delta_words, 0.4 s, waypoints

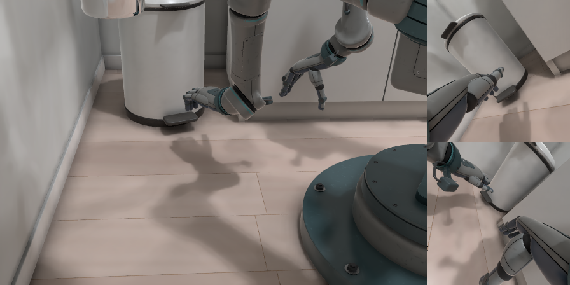R 236 513 1114, 0 100 0, -77 0 64, 93, tips 15 -10 122, 21 103 119, 4 105 123, -13 105 119, -28 101 98. L -7 564 1096, -23 91 35, 48 42 -77, 0, tips 65 -96 79, 23 -88 110, 5 -93 116, -14 -87 111, -33 -77 96. Camera 660, 1 50 86, 100 -2 0

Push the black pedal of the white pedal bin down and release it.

R down 14 L down 14i500500500m500500500r500500500l500500500
